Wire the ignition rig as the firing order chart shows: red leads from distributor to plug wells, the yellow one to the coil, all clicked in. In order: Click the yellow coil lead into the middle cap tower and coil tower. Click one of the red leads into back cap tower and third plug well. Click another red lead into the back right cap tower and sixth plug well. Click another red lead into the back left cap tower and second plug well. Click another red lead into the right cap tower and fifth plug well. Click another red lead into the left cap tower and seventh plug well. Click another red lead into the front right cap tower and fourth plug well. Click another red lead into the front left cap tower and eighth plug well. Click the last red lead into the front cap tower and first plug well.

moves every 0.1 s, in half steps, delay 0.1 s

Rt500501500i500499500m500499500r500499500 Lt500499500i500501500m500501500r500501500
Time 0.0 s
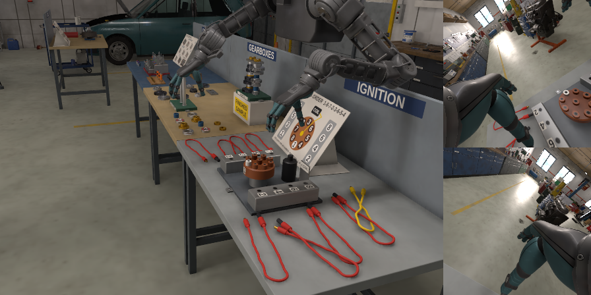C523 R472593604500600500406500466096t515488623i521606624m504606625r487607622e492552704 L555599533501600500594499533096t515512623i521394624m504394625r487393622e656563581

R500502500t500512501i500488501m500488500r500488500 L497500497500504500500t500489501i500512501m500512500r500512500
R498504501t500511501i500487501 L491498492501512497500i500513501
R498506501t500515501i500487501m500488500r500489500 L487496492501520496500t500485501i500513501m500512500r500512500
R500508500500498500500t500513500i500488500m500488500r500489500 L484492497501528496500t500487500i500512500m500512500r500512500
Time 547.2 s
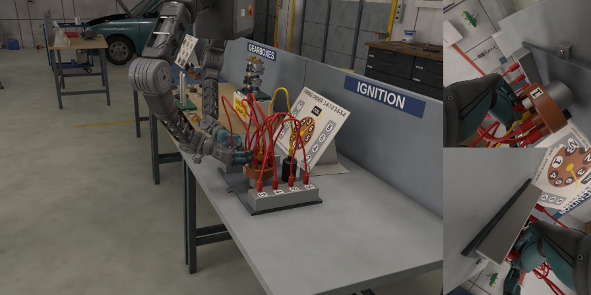C523 R515651595494513401600508495013t513532625i522560627m504559626r488553622e492581711 L529641563593511534467493594006t510466623i521445625m504445626r487448622e451559524

L494522500499500504500
L492524501
Lt510464483i499522489m501514493r501505499
hold
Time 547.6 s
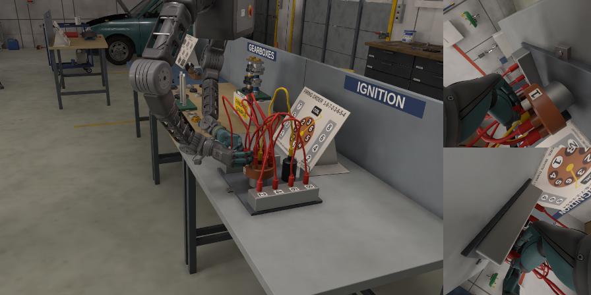C523 R515651595494513401600508495013t513532625i522560627m504559626r488553622e492581711 L529642563594511534467493594006t507466623i520445626m504445626r486448623e451560525

L491520499
Li498522490r502509496
hold
hold
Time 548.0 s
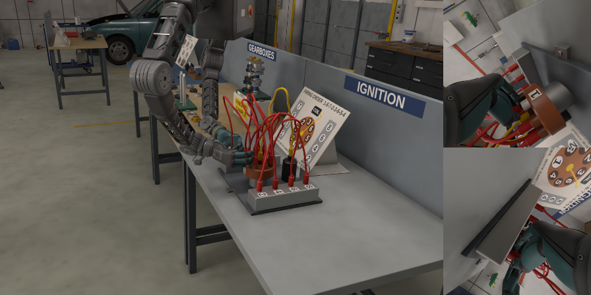C523 R515651595494513401600508495013t513532625i522560627m504559626r488553622e492581711 L529642563594511534467493594005t506466623i520445626m505446626r486449623e451560525

hold
L492514501
L494510500
L491510505
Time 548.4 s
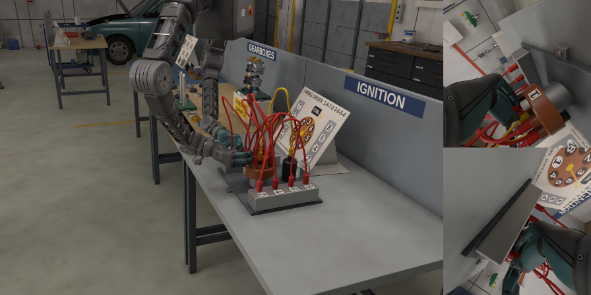C523 R515651595494513401600508495013t513532625i522560627m504559626r488553622e492581711 L529642563593511534467493594005t506466623i520445626m505446626r486450623e451560525

L489512506
L485514507
L480514504
L479514501
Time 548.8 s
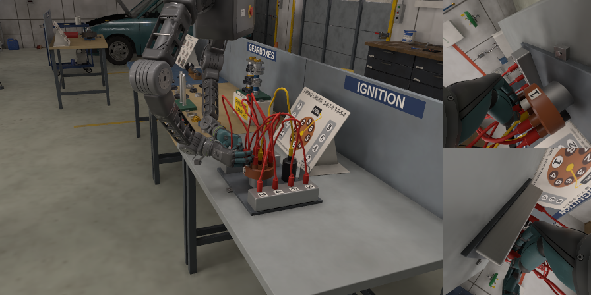C523 R515651595494513401600508495012t513532625i522560627m504559626r488553622e492581711 L529642563594511534467493594006t507466623i520444626m505446626r487451622e451560525

L479514494
L482516491
L483516487
L487516487
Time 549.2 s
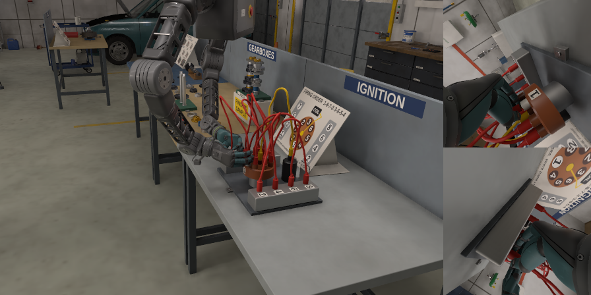C523 R515651595494513401600508495012t513532625i522560627m504559626r488553622e492581711 L529642563593511534466493594006t507466623i520444626m505446626r487452622e451560525

L492516488
L493516492
L494516494
L493516498
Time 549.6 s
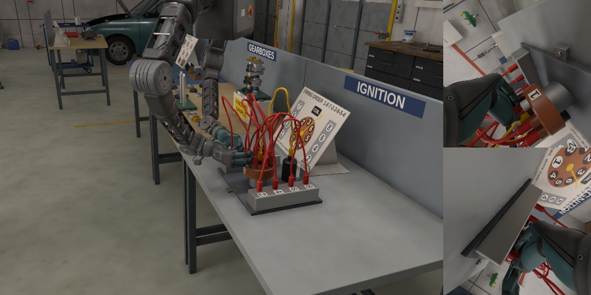C523 R515651595494513401600508495012t513532625i522560627m504559626r488553622e492581711 L529642563593511534467493594005t507467623i520445626m505447626r486451622e451560525

L491516499
L489518497
L487518498
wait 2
L493510498t512466486i500520491m500511494r502505497
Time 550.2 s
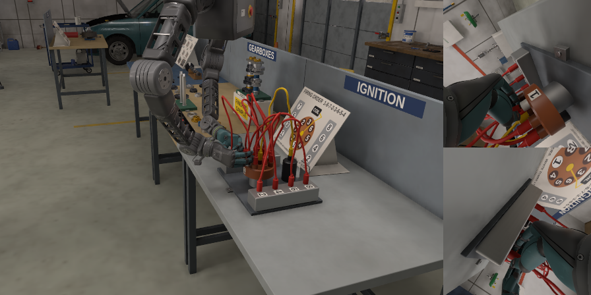C523 R515651595494513401600508495012t513532625i522560627m504559626r488553622e492581711 L529642563593511534467493594005t506466623i520445626m505447626r486451623e451560525

L497502499499500504500t510481494i500507496m500501497r500497499
L492492496492500502500t509499500i501491500m499493498r499486501
L485486494485498499500t508507501i501490499m499488499r500486500
L487488492t507508501i502490499m499490499r502490499
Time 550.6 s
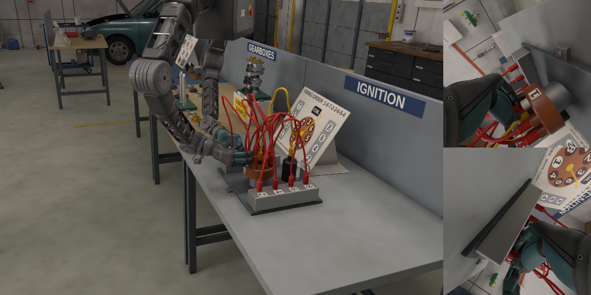C523 R515651595494513401600508495012t513532625i522560627m504559626r488553622e492581711 L529641563593513534467495594010t511467623i520441626m504442625r486443623e450559524

L492496494t505506501i501494500m500492501r502493499
L499498498497500499500t502503501i501498501m500498501
L500500500t500500501
Lt498498500i500501500m500501500
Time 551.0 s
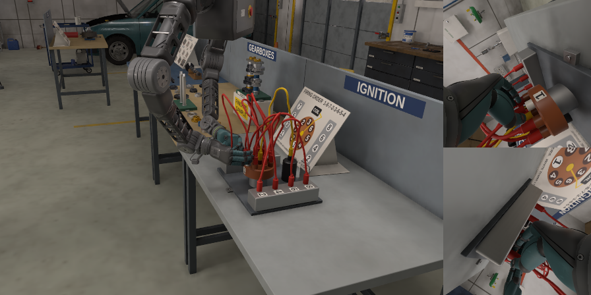C523 R515651595494513401600508495012t513532625i522560627m504559626r488553622e492581711 L527640562593514534466500594026t517475625i521433626m504433626r488433622e450558524

hold
hold
hold
hold
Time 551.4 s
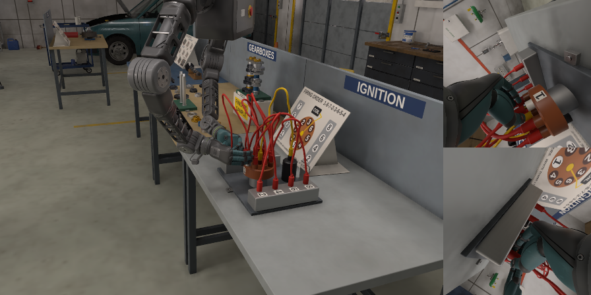C523 R515651595494513401600508495012t513532625i522560627m504559626r488553622e492581711 L527640562593514534466500594024t515473625i521434625m504434625r488433622e450558524

L505500503t500494500i500505500m500505500r500506500
L507500508
Li500505500m500505500r500506500
Lt500502500i500506500m500505500r500506500
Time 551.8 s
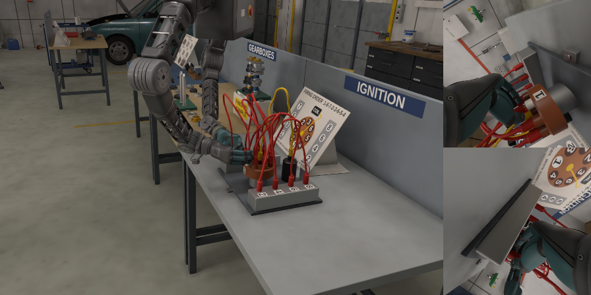C523 R515651595494513401600508495012t513532625i522560627m504559626r488553622e492581711 L528640563593514534466500594015t515469625i521438626m504438625r488438622e450559524

Li500506500m500505500r500506500
L502500499i500500499m500506500r500506500
Lt500497499i500503499m500501499r500505500
Lt501487496i499507497m500502498
